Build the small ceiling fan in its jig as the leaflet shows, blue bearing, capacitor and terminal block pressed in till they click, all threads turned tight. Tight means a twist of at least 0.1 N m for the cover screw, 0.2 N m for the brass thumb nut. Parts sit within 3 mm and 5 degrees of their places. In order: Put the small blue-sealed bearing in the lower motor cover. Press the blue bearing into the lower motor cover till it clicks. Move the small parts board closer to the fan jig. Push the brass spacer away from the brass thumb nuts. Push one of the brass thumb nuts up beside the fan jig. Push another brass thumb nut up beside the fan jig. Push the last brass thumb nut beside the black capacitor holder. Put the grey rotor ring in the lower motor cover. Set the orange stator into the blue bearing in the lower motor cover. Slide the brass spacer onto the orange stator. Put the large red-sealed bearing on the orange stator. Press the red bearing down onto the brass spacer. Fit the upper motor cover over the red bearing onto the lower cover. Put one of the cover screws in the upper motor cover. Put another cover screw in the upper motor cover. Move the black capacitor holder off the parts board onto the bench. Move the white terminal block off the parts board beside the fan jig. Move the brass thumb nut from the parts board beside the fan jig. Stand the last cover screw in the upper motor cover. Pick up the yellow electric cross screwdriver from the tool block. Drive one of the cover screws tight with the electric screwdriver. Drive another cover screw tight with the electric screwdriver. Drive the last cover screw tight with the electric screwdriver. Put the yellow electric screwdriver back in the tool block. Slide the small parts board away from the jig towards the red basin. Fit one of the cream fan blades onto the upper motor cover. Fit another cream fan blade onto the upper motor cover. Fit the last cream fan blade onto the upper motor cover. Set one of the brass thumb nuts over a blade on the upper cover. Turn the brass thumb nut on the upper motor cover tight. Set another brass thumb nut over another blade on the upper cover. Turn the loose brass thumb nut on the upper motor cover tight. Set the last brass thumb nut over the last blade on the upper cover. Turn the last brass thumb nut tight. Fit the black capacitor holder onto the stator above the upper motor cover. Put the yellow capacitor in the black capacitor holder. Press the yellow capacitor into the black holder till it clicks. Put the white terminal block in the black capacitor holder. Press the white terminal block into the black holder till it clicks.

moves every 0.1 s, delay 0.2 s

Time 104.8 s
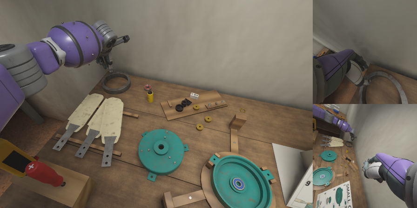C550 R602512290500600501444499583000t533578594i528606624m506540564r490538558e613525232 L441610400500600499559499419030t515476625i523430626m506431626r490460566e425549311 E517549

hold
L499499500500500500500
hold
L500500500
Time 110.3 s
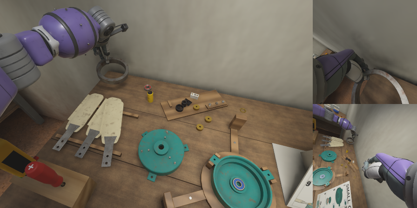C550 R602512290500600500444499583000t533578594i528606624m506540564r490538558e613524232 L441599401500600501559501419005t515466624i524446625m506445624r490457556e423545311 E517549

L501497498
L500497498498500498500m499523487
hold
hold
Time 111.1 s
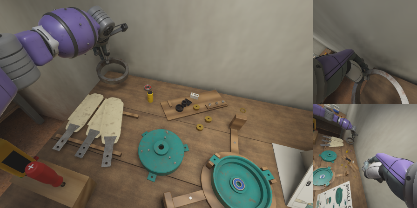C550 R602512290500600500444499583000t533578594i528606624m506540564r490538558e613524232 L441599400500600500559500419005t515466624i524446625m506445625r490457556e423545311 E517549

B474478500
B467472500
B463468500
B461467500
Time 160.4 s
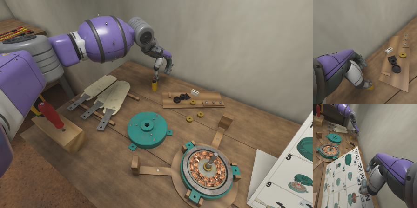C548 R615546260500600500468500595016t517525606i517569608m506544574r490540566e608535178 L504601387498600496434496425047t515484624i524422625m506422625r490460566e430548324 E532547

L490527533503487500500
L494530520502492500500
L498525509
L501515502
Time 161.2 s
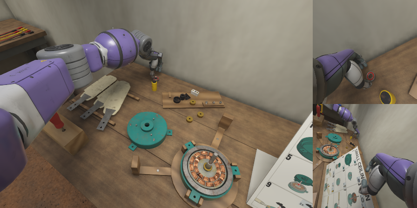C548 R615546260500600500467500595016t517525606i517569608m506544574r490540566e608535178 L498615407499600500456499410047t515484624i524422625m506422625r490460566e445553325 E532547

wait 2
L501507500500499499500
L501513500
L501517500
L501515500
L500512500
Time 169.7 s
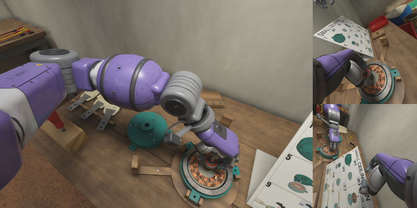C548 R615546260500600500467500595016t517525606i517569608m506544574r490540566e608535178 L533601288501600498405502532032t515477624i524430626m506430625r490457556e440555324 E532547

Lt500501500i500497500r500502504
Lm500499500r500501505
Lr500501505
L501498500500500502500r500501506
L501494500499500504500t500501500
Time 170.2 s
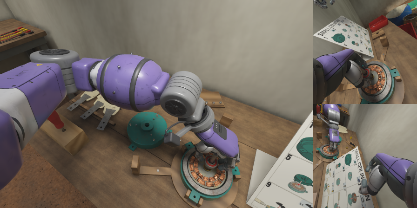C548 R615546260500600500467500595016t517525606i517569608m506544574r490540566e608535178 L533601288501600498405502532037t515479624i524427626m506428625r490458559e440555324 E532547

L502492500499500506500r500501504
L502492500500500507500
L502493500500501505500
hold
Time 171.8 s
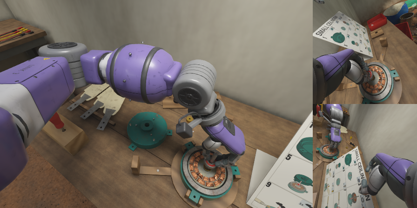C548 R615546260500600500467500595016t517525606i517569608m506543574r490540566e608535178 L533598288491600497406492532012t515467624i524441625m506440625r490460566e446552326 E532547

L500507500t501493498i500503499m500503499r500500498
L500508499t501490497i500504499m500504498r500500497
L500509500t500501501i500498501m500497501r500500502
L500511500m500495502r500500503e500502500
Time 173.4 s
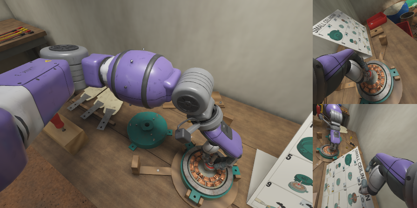C548 R615546260500600500467500595016t517525606i517569608m506543574r490540566e608535178 L533602288492600497406493532011t515466625i524440625m506440625r490460566e446553326 E532547

L500516500i500498501m501496502
L499515500i499504499m500495503
L498513500t500496499i499506498
Lt500495499
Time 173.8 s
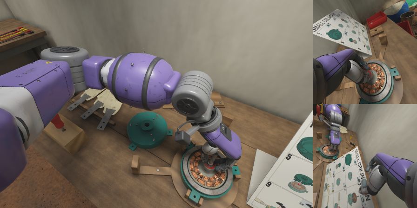C548 R615546260500600500467500595016t517525606i517569608m506544574r490540566e608535178 L534604288492600498406493532016t515469625i525434627m507441625r490460566e446555325 E532547

L498510500t500494499i499505499m500494504
Li499504499
Lt500493498i499504499m500493504
Lt500492498i499504499
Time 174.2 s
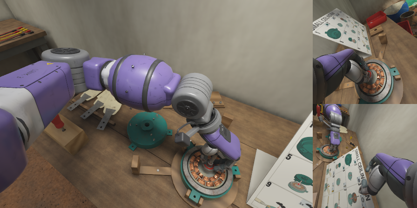C548 R615546260500600500467500595016t517525606i517569608m506544574r490540566e608535178 L534604288492600497406493532015t515469625i524439626m506442624r490460566e446555325 E532547

L499511500499500502500
L499514500499500505500t501491498
L499515500501500504500t501490498i500504499m501492505
L497515500503500500500t501489497
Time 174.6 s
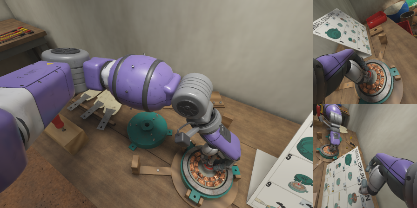C548 R615546260500600500467500595016t517525606i517569608m506544574r490540566e608535178 L534605288492600497406493532014t514469625i524440626m506442625r490460566e446555325 E532547

L496515500501500496500t501488497i500503499
L496515501497500496500t502486497m501490506
L496514502495500499500
L498515502495500502500t502485496m501489505
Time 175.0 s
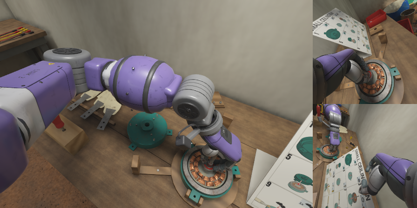C548 R615546260500600500467500595016t517525606i517569608m506544574r490540566e608535178 L534605288493600500406494532014t514470625i524441625m506443624r490460566e446555325 E532547

Lt502485496
L498515500498500503500t502484495m500489505
Lt502484495i499504498
Lt502483495
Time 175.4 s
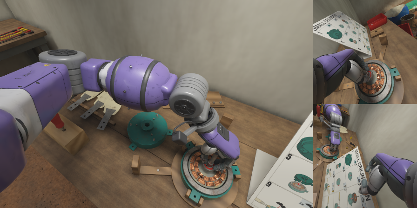C548 R615546260500600500468500595016t517525606i517569608m506543574r490540566e608535178 L534605288495600495405497533014t515469625i524440626m507442625r490460566e444556325 E532547

Li498504498m500489506
L498511500500500502500t502489496i498498499m500483506
L499505500501500503500t503489495i498497499m500481505
L499496500501500503500t503491495i499498499m500481505
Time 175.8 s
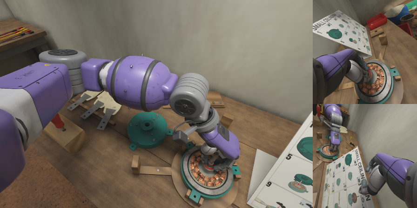C548 R615546260500600500468500595016t517525606i517569608m506544574r490540566e608535178 L534605288494600495406496533014t514469625i524439625m506441624r490460566e445556325 E532547

L499486499501500502500t502495497i500498500m500484504
L500474499t501501500i501499501m500496501e505484504
L500464499t500503501m500509497e504478505
L501464500t500504501m500512496
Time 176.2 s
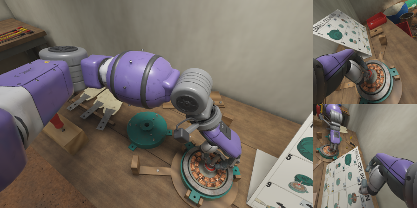C548 R615546260500600500467500595016t517525606i517569608m506544574r490540566e608535178 L533601288491600497406493532018t517462621i522436624m506422629r490460566e445554325 E532547

L500472500t499504501m500509497
L500483500t499504501
L500494500t499505502
Lt499504502m500501500
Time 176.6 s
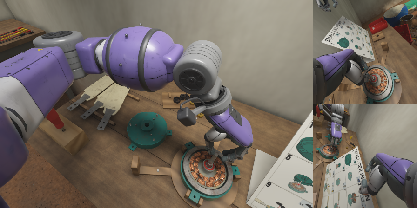C548 R615546260500600500467500595016t517525606i517569608m506544574r490540566e608535178 L533588288491600497406493532018t516466622i523435626m506433626r490460566e447547327 E532547

Lt499503501
hold
L500504500
L500512500501500499500
L499518500
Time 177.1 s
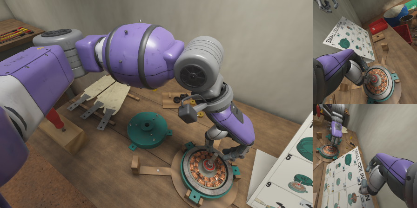C548 R615546260500600500467500595016t517525606i517569608m506544574r490540566e608535178 L533587288491600497406493532022t515472624i523435626m506434626r490460566e447546327 E532547

L499521500501499499500
L499522500501499498500
L499522500
L499521500501500498500
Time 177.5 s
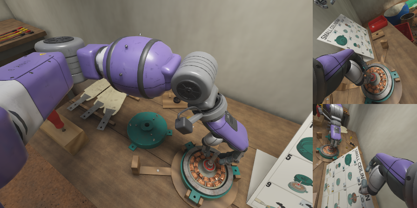C548 R615546260500600500468500595016t517525606i517569608m506544574r490540566e608535178 L533595288493600498405494532022t515472624i523435626m506434626r490460566e446549326 E532547

L500519500
L500515500
L500507500
hold
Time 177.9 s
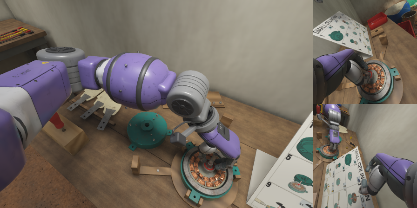C548 R615546260500600500468500595016t517525606i517569608m506544574r490540566e608535178 L533603288495600499405496531022t515472624i523435626m506434626r490460566e444554325 E532547

hold
Lt500495500i500505500m500506500
hold
Li500505500
Lt500498499i500502499m500502499r500500499
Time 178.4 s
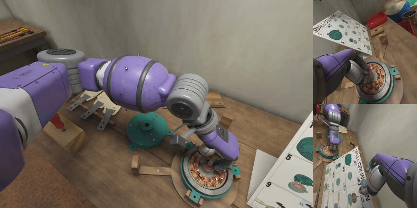C548 R615546260500600500468500595016t517525606i517569608m506544574r490540566e608535178 L533604288495600499405496532017t515469624i523437626m506437626r490460566e444555325 E532547

Lt501493498i500504499m500504498r500500498
Lt500501500i500501500m500501500r499500500
L500502500500500499500t500497500i500502500m500502500r500500499
L500504500t501493498i499504499m500503499r500500497
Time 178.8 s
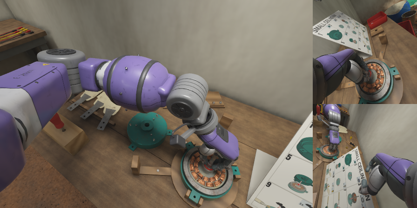C548 R615546260500600500467500595016t517525606i517569608m506544574r490540566e608535178 L533604288495600499405496532009t515466624i523441625m506442624r490460565e444555325 E532547

L500507500t501490497i499505498m500504498
L500508500t501492498i499503499r500500497
L500511500t500494499m500501500r500500497
L500513500i500502500m500501500
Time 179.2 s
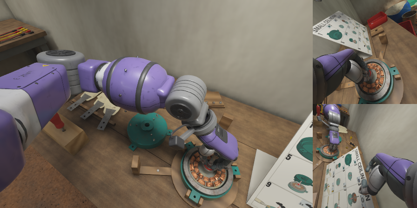C548 R615546260500600500467500595016t517525606i517569608m506544574r490540566e608535178 L533605288496600499405497531008t515466624i523443625m506444624r490460562e443556325 E532547

L499516501t501493498r500499497
L498518501t501493498
L498520501t501494499i500499501m500499501r500499499
L498520501500500502500t500495499r500499501
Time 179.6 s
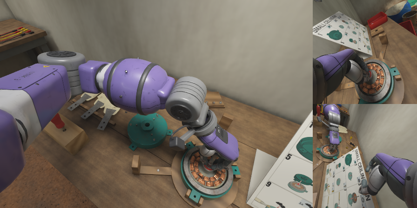C548 R616546260500600500467500595016t517525606i517569608m506544574r490540566e608535178 L534605288497600499405498532008t515468624i523445624m506445624r490459559e443557325 E532547

Lm500498501r500500502
Lt501496499i501498501
Li501497501r500501502
Lt501495499
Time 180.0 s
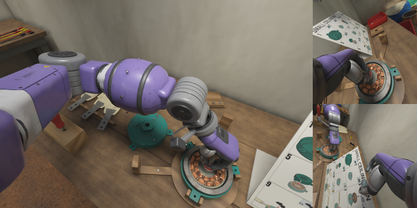C548 R616546260500600500468500595016t517525606i517569608m506543574r490540566e608535178 L534605288497600499405497532008t515469624i523446624m506446624r490459560e444557325 E532547

Lt501491498i500499500m500499500
L498518502499500503500t501487497i500501500m500502499r500499498
L498515502499500505500e505501501
L498514501501500504500m500501500r500499497e504501501
L497514501503500499500t501489497r500499497e496505498
L496514501502500496500t501487497m500501500e488507496
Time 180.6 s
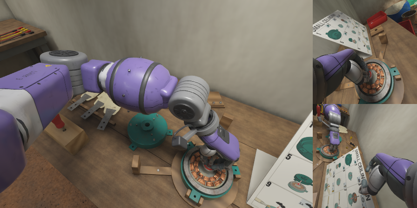C548 R615546260500600500467500595016t517525606i517569608m506543574r490540566e608535178 L534605288494600499405495532007t515468624i523445623m506446623r490458560e445556325 E532547

L496514502498500495500
L497514502495500498500t501491498i500500501m500499500
L498514502496500502500r500500501
L499514501497500503500t501492498
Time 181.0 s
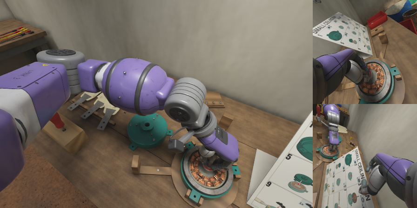C548 R615546260500600500468500595016t517525606i517569608m506543574r490540566e608535178 L534605288499600500405499532008t515468624i523445624m506446624r490457557e442556325 E532547

Lt501493499i500499501m500499501
Lt501494499r500501501
Li500498501m500498501r500501502
Lt501495499r500501502
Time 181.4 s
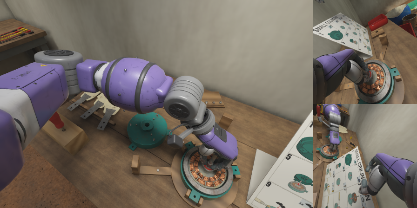C548 R615546260500600500467500595016t517525606i517569608m506543574r490540566e608535178 L534605288499600496405500532008t514469625i523446624m506446623r490457558e442556325 E532547

L498510501501500502500t501496499i500497501m500497501r500501502
L498504501502500503500t501499500i501494502m500494502r500501504
L498495501502500503500t501502500i501491502m500491502r500501505
L499484500502500502500t501504500i501491502m500491502r500501505
L500472500i500494500m500494501
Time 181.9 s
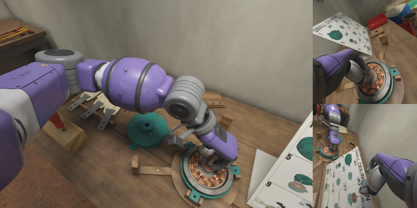C548 R615546260500600500468500595016t517525606i517569608m506544574r490540566e608535178 L533605288497600497405498532009t514468624i523444624m506444624r490459561e443555325 E532547

L500464499
L500466500
L500473500
L500484500
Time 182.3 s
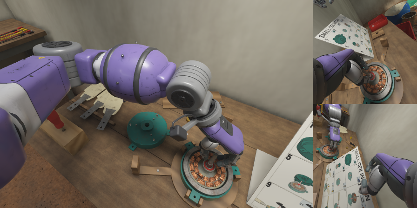C548 R615546260500600500467500595016t517525606i517569608m506544574r490540566e608535178 L533595288496600499405496532021t515471624i524435625m506435626r490460566e444550326 E532547

hold
L500499500
hold
hold
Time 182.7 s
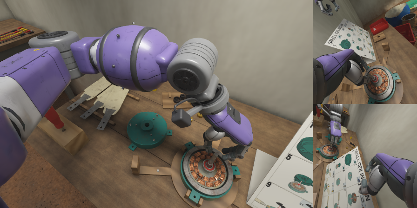C548 R615546260500600500467500595016t517525606i517569608m506544574r490540566e608535178 L533587288496600499405496532022t515471624i524435625m506435626r490460566e445547327 E532547

L500492500t500506500i500495500m500495499e499492502
L497483502t500511500i500489500m500489499
L487482511500501500500t500516500i500485500m500485500
L476489521500502499500t500514500i500486500m500486500
L469504527500504499500
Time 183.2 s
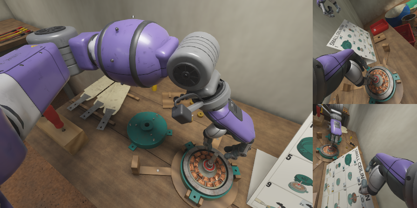C548 R615546260500600500468500595016t517525606i517569608m506544574r490540566e608535178 L532583288496600499405496532032t515477624i524430625m506430625r490460566e444544327 E532547

L466517529500504499500
L466523530500504499500
L464525532500504499500
L464525531500504499500
